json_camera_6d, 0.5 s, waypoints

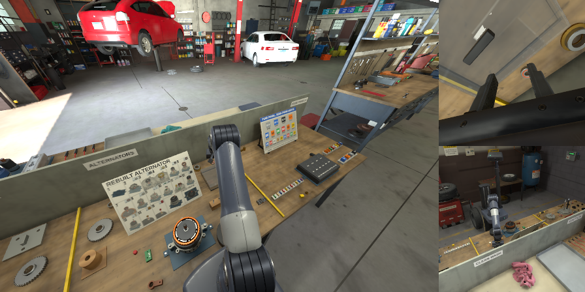R -28 108 1011, 0 61 79, -100 0 0, 49. Base. Camera 821, 0 -78 -63
{"arm": {"position": [-0.028, 0.108, 1.011], "rotation": [-0.001, 0.790, -0.613, -1.000, 0.000, 0.000], "gripper": 0.049}, "base": [0.000, 0.000, 0.000]}

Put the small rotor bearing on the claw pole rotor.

{"arm": {"position": [-0.049, 0.082, 1.086], "rotation": [0.002, 0.796, -0.606, -1.000, 0.002, 0.000], "gripper": 0.049}, "base": [0.000, 0.000, 0.000]}
